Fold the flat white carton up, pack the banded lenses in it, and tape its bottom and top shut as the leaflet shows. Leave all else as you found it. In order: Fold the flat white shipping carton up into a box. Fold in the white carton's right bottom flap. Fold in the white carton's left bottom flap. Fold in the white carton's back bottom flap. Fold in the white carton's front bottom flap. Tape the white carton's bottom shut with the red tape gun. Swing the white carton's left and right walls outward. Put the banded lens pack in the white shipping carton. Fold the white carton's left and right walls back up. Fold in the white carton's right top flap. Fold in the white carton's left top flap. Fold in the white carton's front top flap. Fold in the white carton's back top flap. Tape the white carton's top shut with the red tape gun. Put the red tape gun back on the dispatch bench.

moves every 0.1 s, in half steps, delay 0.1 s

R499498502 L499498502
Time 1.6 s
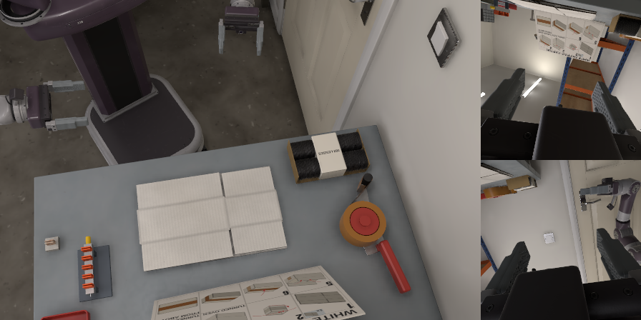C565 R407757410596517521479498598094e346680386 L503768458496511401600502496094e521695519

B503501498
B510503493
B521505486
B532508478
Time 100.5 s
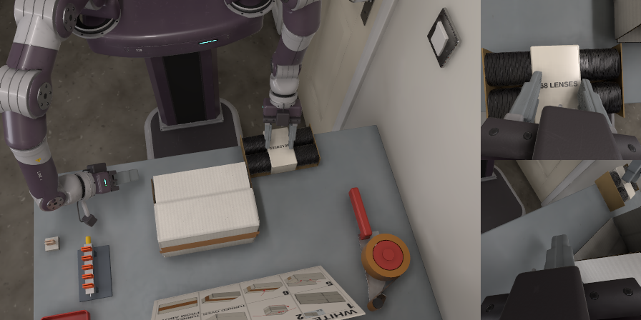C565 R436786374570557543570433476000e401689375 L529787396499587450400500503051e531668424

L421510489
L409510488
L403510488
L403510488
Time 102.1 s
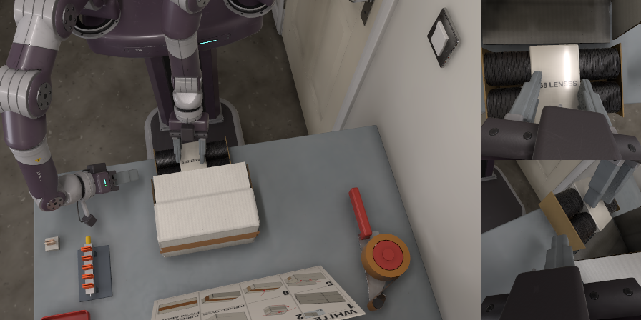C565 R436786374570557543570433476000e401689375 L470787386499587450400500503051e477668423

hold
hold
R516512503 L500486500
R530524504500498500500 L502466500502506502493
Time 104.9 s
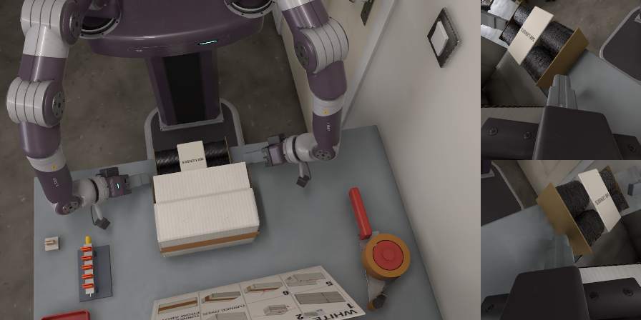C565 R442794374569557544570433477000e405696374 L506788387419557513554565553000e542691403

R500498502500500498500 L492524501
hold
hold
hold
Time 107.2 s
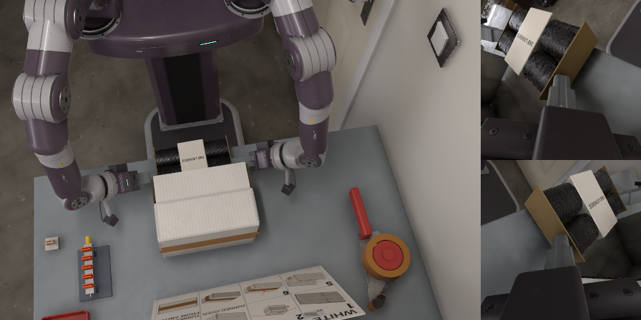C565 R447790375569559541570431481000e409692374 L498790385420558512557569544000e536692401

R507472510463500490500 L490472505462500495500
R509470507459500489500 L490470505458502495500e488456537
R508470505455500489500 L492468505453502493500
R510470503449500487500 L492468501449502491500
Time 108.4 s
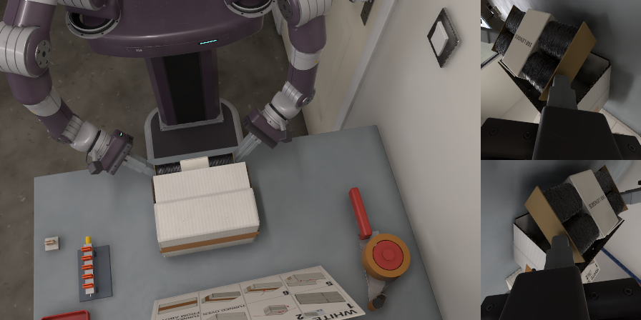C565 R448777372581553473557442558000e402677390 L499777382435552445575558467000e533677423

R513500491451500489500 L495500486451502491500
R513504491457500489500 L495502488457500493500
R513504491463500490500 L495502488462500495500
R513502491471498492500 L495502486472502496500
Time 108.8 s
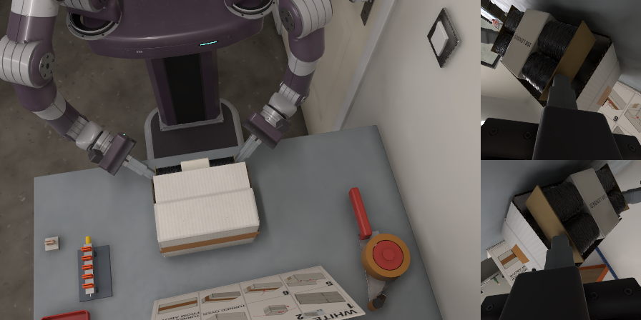C565 R449778369583536457555461574000e400687391 L500777378439536430579539452000e535686423

R513500491482498495500 L495502484482504497500
R513498489490498497500e510512495 L495500484490502501500e501518482
R513498489 L495498486
R513498491 L495498488
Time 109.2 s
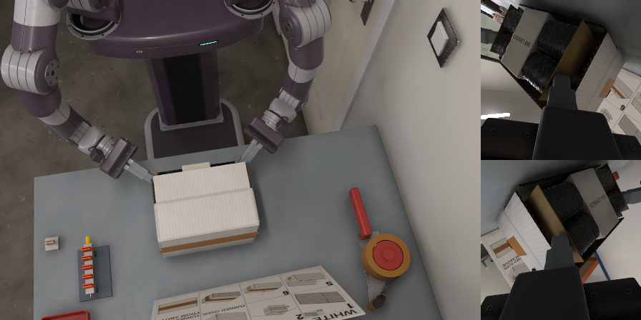C565 R450779365583529453554469578000e401692391 L501778375440529426579531448000e535692422

R514500493 L493500490
R510508497 L492508495
R510514503 L490514499
R508512505 L490512501
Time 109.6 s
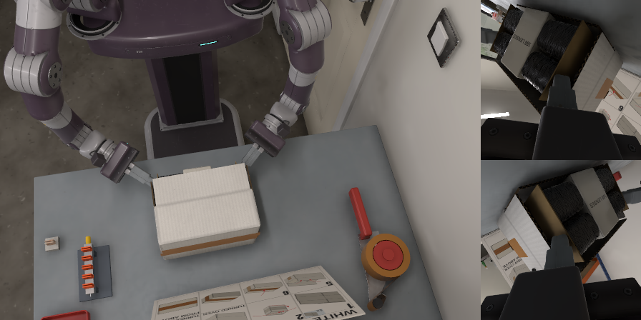C565 R451780364584529454554469578000e402694390 L502780373440529426579531448000e536694421

hold
L492504503500504500500
hold
hold
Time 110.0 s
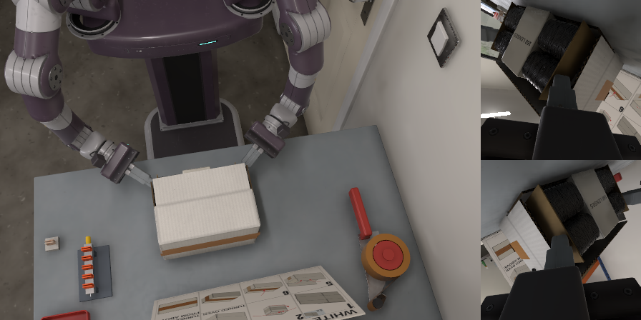C565 R451781364584529453554469578000e402696390 L502780373439528426579531447000e536695421

R500498506 L503504508
R489496509 L511504515
R475490512 L514502533
R463480516 L509498551500500500500
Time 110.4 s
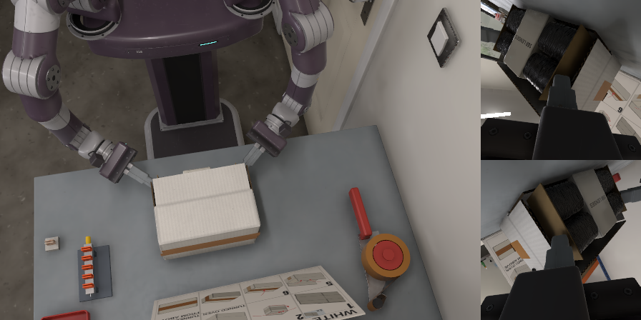C565 R449781365584529454554469578000e400696390 L503781375438528427578532446000e537696422

R462448508 L488498567504496504500
R469418492502500500500 L469500570513490509500
R492408472512502505500 L463504545525480520500
R519418459527504512500 L465506514536472530500
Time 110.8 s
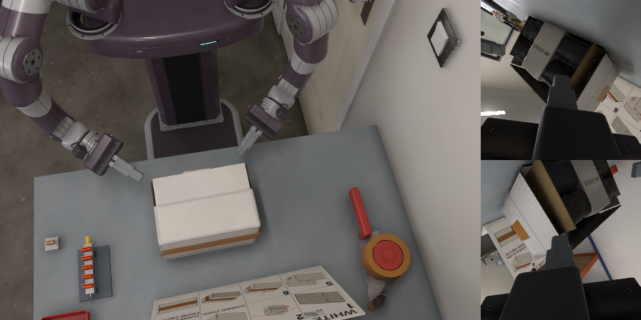C565 R442769365584530454554468578000e394686393 L500781388441531425579538453000e540695427

R550446445539508519500e538428505 L468508496540468533500e466494440
R570470437548510525500 L470510494542468533500
R582482436552512529500 L470512496542468533500
R582484442554512530500 L468510498542466533500
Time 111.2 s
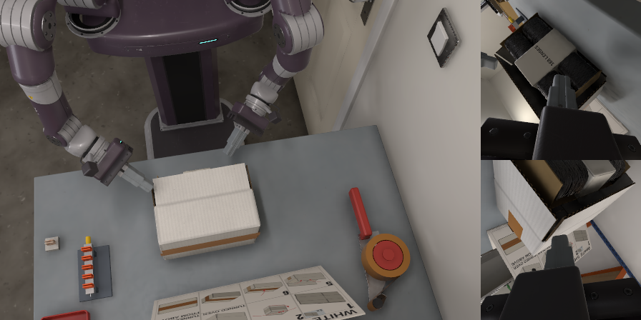C565 R453760352575554462564456563000e408664394 L493783387450540424574566486000e532694418

R579484445554512528500 L466508500542466533500
R576484443552512529500 L466508500542468533500
R577492447548512527500 L466508498542468533500
R571502457542512523500 L466510496540466531500
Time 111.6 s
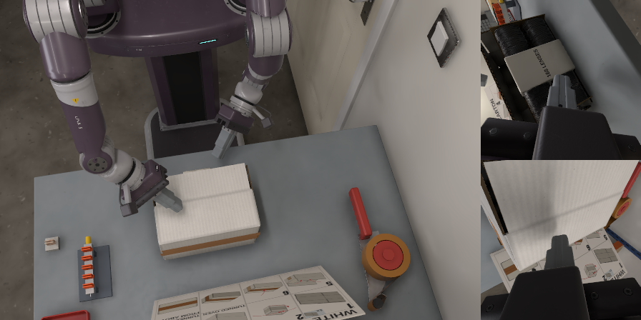C565 R470757340559579482578450538000e426654390 L487785387457552427555580525000e516690412

R557518476525508516500 L461508493538462528500
R538530495 L457506487534458522500
R516530505 L455502479527452510500
R502522506500502498500 L452500473520448499500
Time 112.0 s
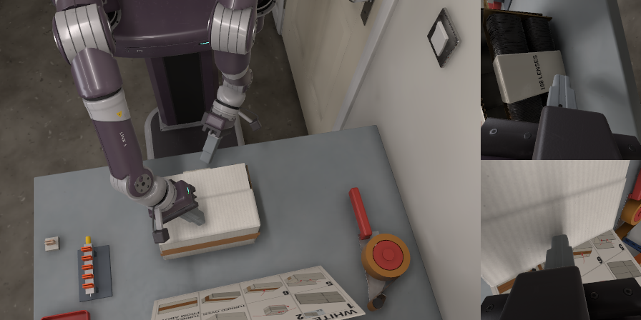C565 R481762335551586492584453528000e437659384 L479788385467564430528577557000e498684410

R496510504 L458498477514456495500
L469498482510468495500
R498508504 L485498491506482498500
hold
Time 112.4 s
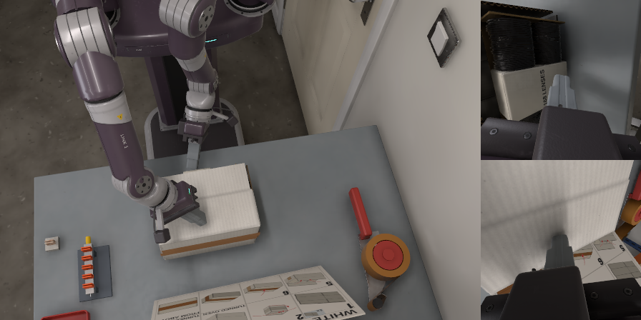C565 R481763335552585492583452527000e438661383 L471787380488571430511571570000e477678416

hold
hold
L504498496498496500500
L506498494496492500500
L505498492496488500500
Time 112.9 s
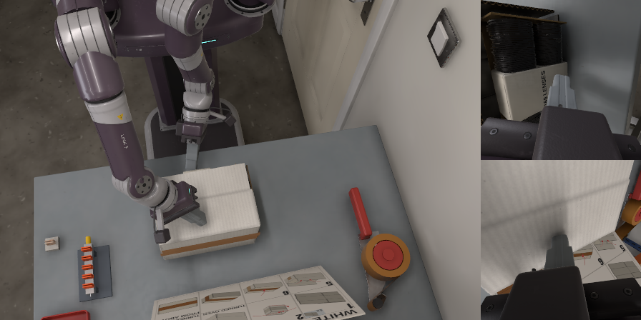C565 R481763335551585492584452527000e437661383 L471787380490571430510571570000e475678417

L503500492496488500500
L503500492496488500500
L505498492496488500500
L505498492496488500500
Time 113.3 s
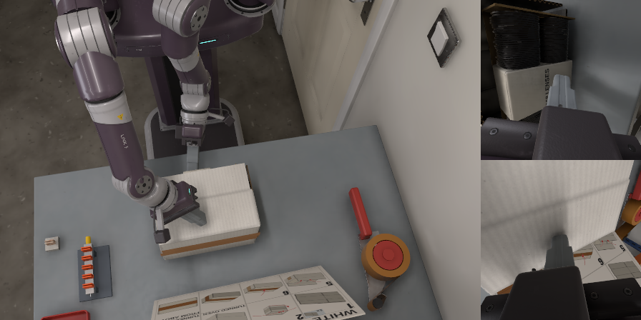C565 R481763335551585492584452527000e437661383 L472788378496569427504573569000e473679417

L505498492496488498500
L505498492496488498500
L505498492496488500500
L507498486494488500500
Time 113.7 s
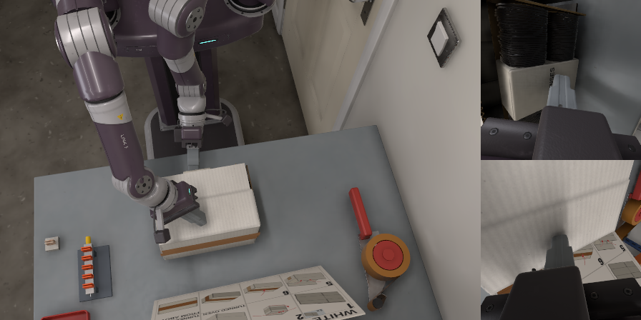C565 R481763335551585492584452527000e437661383 L473787376502567425498575567000e471680418

L509498477490488499500
L512498473486490497500
L514498469484490499500
L514498467484490499500
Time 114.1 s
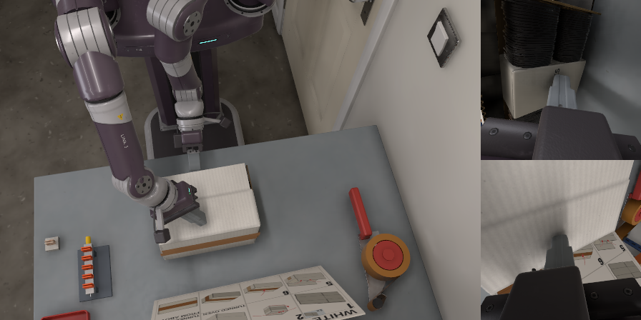C565 R481763335551585492584452527000e437661383 L475787371509561422493579561000e470683417

L514498467484492497500
L510498469482496497500
L508498471480498497500
L506498474480498497500
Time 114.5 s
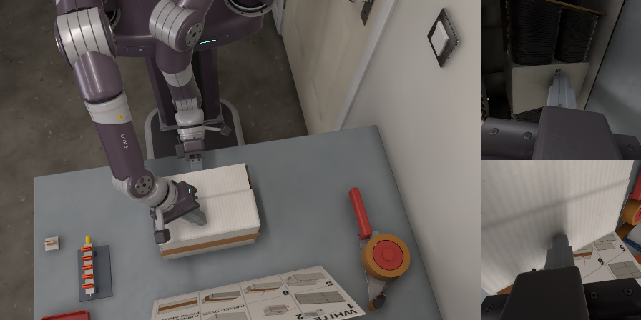C565 R481763335552585492584452527000e437661383 L478787364514551415492586551000e471689415

L506496472480498495500
L508496471480498495500
L508498473480500497500
L506498476482500497500
